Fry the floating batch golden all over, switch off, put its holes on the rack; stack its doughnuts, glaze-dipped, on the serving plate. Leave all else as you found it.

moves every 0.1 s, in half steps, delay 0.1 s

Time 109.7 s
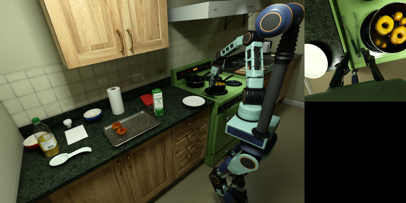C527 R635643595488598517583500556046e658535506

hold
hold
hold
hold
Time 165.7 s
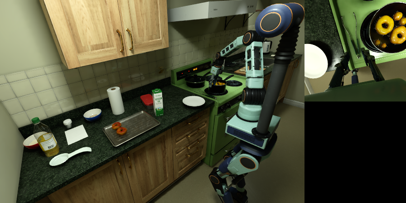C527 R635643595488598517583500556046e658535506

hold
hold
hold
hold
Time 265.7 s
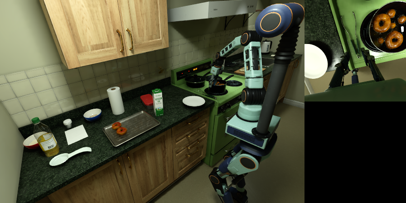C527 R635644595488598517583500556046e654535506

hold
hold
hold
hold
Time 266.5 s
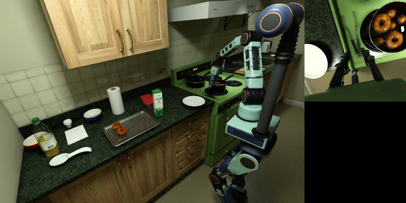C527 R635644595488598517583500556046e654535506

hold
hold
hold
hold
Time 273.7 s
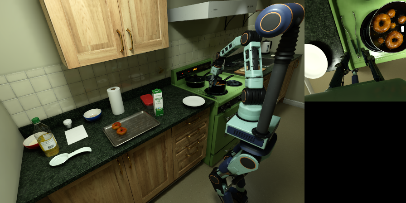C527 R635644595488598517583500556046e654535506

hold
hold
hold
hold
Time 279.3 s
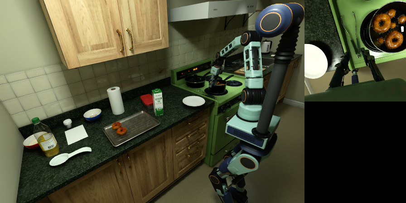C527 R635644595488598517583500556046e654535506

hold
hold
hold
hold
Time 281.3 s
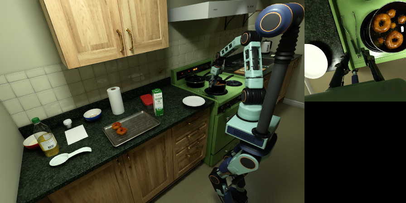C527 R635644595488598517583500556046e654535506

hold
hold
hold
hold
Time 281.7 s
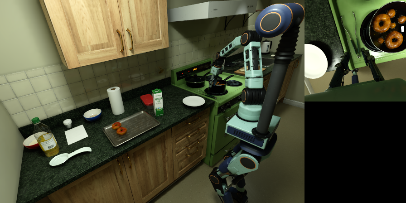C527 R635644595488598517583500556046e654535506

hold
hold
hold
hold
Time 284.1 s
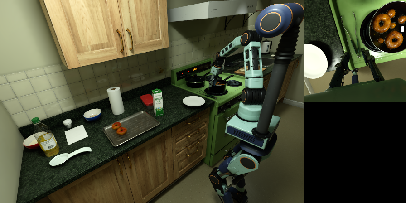C527 R635644595488598517583500556046e654535506

hold
hold
hold
hold
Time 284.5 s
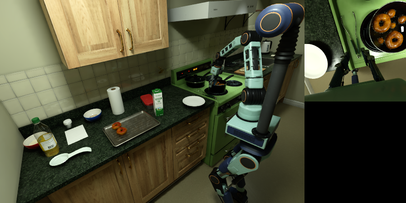C527 R635644595488598517583500556046e654535506

hold
hold
hold
hold
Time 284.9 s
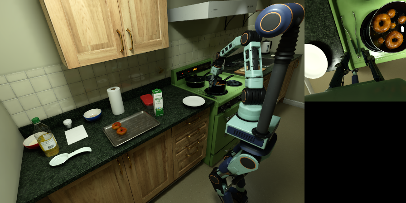C527 R635644595488598517583500556046e654535506

hold
hold
hold
hold
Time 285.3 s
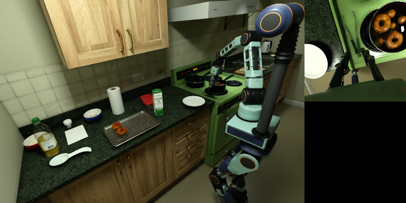C527 R635644595488598517583500556046e654535506

hold
hold
hold
hold
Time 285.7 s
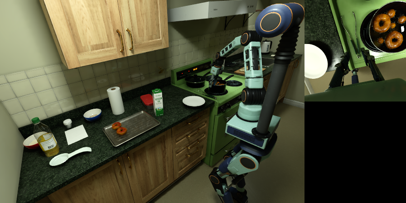C527 R635644595488598517583500556046e654535506

hold
hold
hold
hold
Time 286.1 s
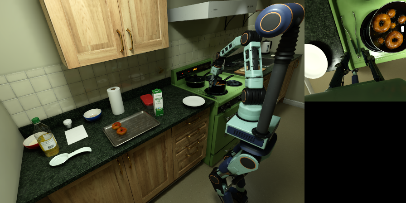C527 R635644595488598517583500556046e654535506

hold
hold
hold
hold
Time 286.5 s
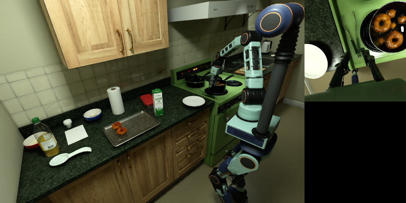C527 R635644595488598517583500556046e654535506

hold
hold
hold
hold
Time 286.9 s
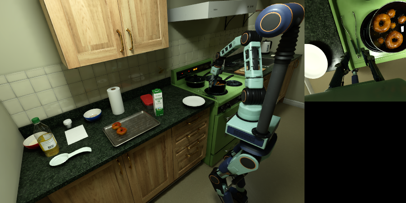C527 R635644595488598517583500556046e654535506

hold
hold
hold
hold
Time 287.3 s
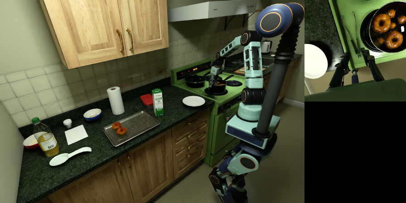C527 R635644595488598517583500556046e654535506

hold
hold
hold
hold
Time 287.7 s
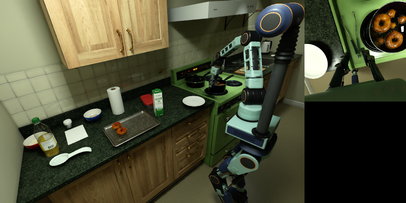C527 R635644595488598517583500556046e654535506

hold
hold
hold
hold
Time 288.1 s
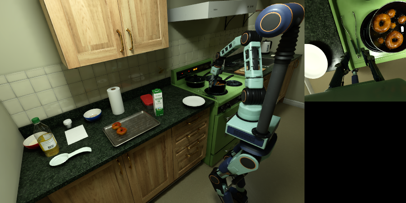C527 R635644595488598517583500556046e654535506

hold
hold
hold
hold
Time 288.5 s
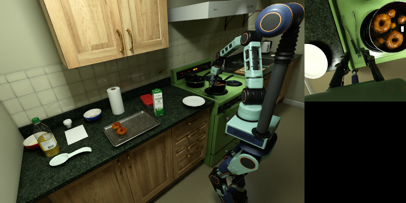C527 R635644595488598517583500556046e654535506

hold
hold
hold
hold
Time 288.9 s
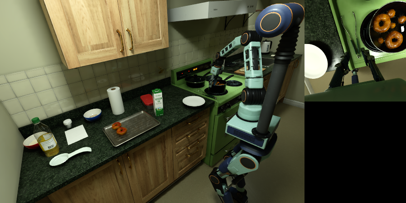C527 R635644595488598517583500556046e654535506

hold
hold
hold
hold
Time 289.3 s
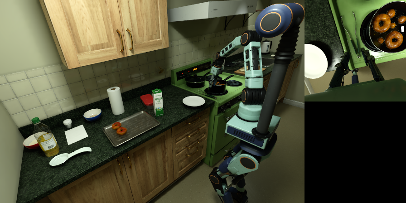C527 R635644595488598517583500556046e654535506

hold
hold
hold
hold
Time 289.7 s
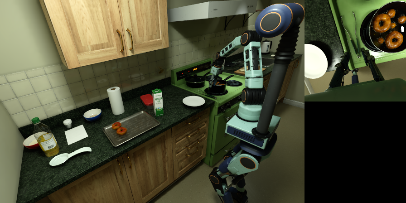C527 R635644595488598517583500556046e654535506

hold
hold
hold
hold
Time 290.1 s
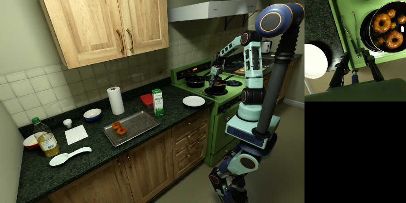C527 R635644595488598517583500556046e654535506

hold
hold
hold
hold
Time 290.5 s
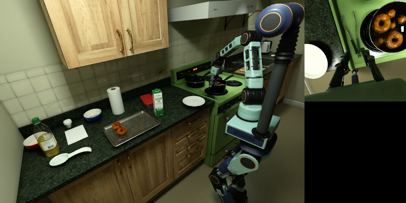C527 R635644595488598517583500556046e654535506

hold
hold
hold
hold
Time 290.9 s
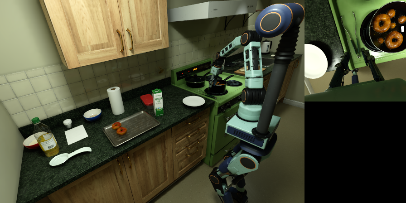C527 R635644595488598517583500556046e654535506

hold
hold
hold
hold
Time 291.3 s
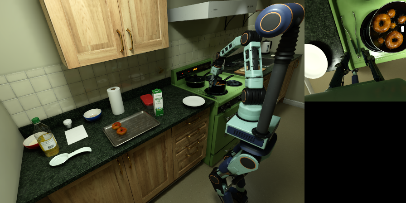C527 R635644595488598517583500556046e654535506

hold
hold
hold
hold
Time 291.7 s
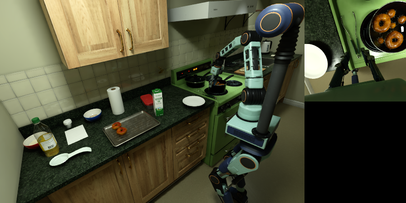C527 R635644595488598517583500556046e654535506

hold
hold
hold
hold
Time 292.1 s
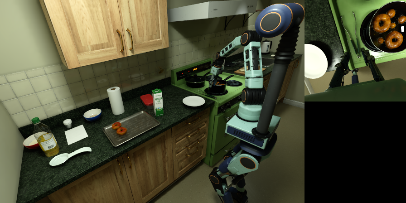C527 R635644595488598517583500556046e654535506

hold
hold
hold
hold
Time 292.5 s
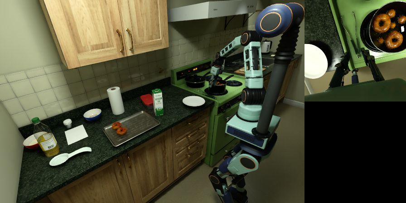C527 R635644595488598517583500556046e654535506

hold
hold
hold
hold
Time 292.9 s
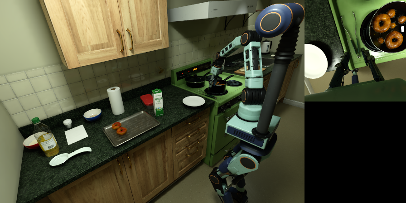C527 R635644595488598517583500556046e654535506

hold
hold
hold
hold
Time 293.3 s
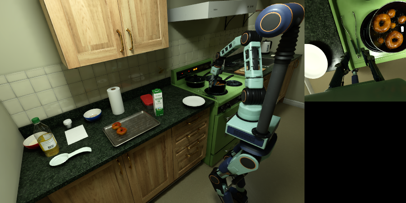C527 R635644595488598517583500556046e654535506

hold
hold
hold
hold
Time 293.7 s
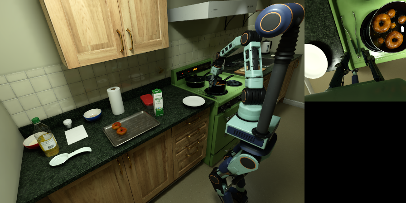C527 R635644595488598517583500556046e654535506

hold
hold
hold
hold
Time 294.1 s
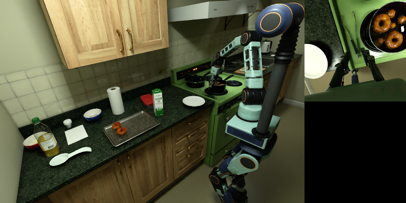C527 R635644595488598517583500556046e654535506

hold
hold
hold
hold
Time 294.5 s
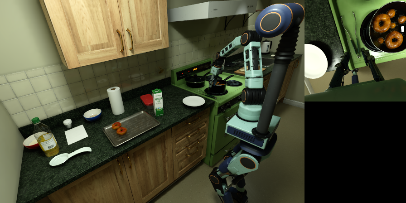C527 R635644595488598517583500556046e654535506

hold
hold
hold
hold
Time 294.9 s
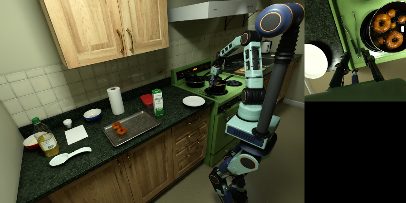C527 R635644595488598517583500556046e654535506

hold
hold
hold
hold
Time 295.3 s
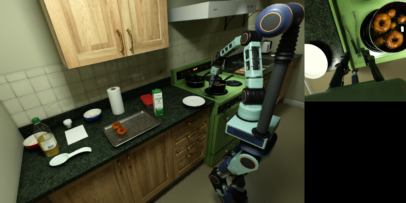C527 R635644595488598517583500556046e654535506

hold
hold
hold
hold
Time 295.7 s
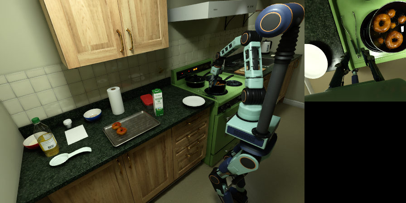C527 R635644595488598517583500556046e654535506

hold
hold
hold
hold
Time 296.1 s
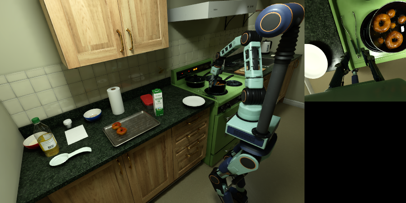C527 R635644595488598517583500556046e654535506

hold
hold
hold
hold
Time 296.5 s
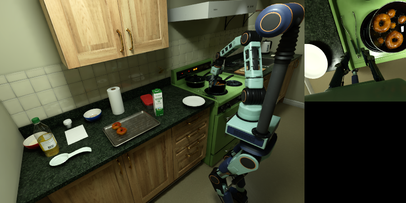C527 R635644595488598517583500556046e654535506

hold
hold
hold
hold
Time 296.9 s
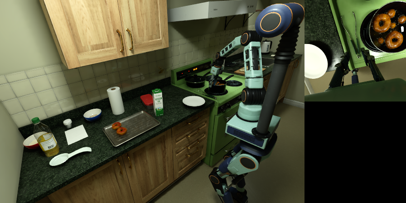C527 R635644595488598517583500556046e654535506

hold
hold
hold
hold
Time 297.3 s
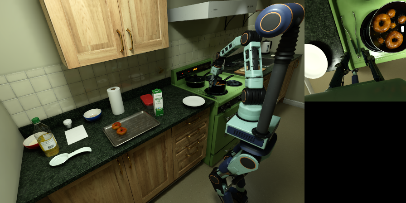C527 R635644595488598517583500556046e654535506

hold
hold
hold
hold
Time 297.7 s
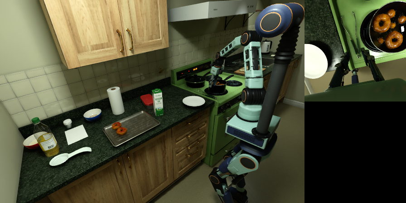C527 R635644595488598517583500556046e654535506

hold
hold
hold
hold
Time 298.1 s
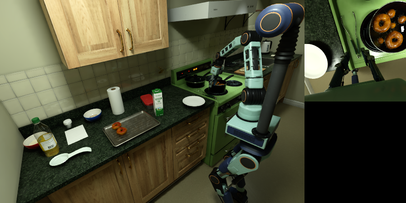C527 R635644595488598517583500556046e654535506

hold
hold
hold
hold
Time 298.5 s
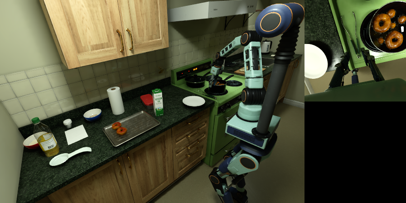C527 R635644595488598517583500556046e654535506

hold
hold
hold
hold
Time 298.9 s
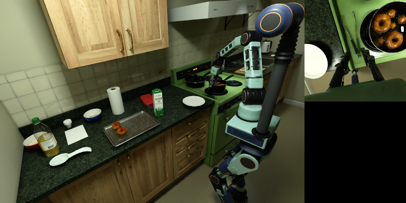C527 R635644595488598517583500556046e654535506

hold
hold
hold
hold
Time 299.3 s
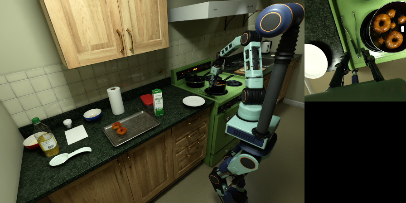C527 R635644595488598517583500556046e654535506

hold
hold
hold
hold
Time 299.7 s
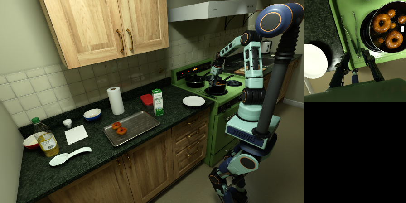C527 R635644595488598517583500556046e654535506

hold
hold
hold
hold
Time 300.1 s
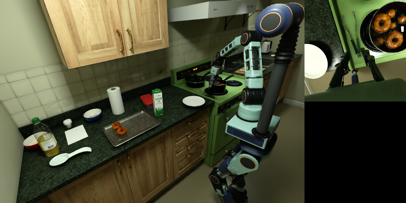C527 R635644595488598517583500556046e654535506

hold
hold
hold
hold
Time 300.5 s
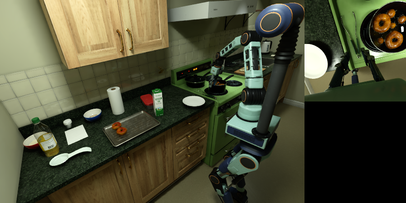C527 R635644595488598517583500556046e654535506

hold
hold
hold
hold
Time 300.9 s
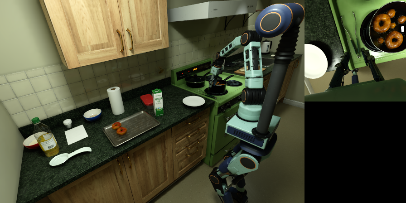C527 R635644595488598517583500556046e654535506

hold
hold
hold
hold
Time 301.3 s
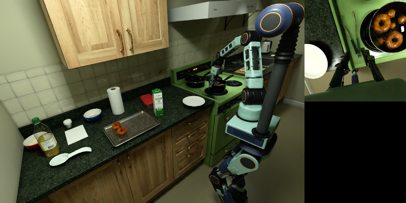C527 R635644595488598517583500556046e654535506

hold
hold
hold
hold
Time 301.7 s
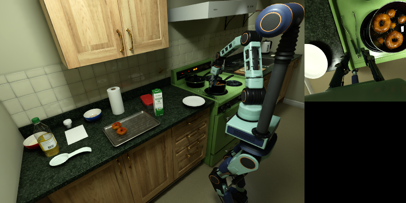C527 R635644595488598517583500556046e654535506

hold
hold
hold
hold
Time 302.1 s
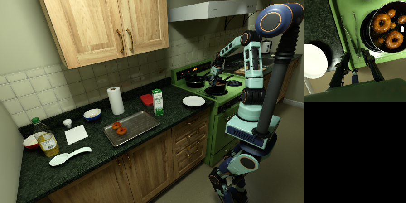C527 R635644595488598517583500556046e654535506

hold
hold
hold
hold
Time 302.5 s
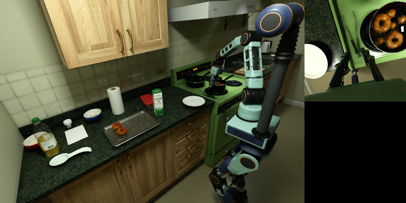C527 R635644595488598517583500556046e654535506

hold
hold
hold
hold
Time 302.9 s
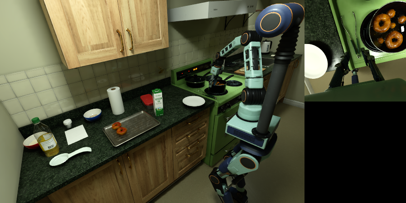C527 R635644595488598517583500556046e654535506

hold
hold
hold
hold
